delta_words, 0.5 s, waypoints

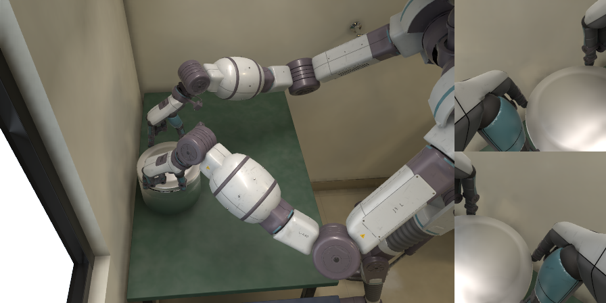R -206 987 989, 2 100 -7, -99 1 -17, 60, tips 19 2 154, 21 110 157, 9 56 79. L -189 987 797, 1 100 9, 100 -1 -3, 64, tips 18 -2 154, 20 -116 156, 9 -56 78. Base. Camera 1141, 0 72 69, 100 0 0

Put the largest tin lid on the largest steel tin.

R left 1 down 1 near 2 tipleft 1 close 15t503503501i501503499m500500500 L left 3 down 2 away 2 tipaway 0 close 15t504496501i501504501m500500500 B500500500
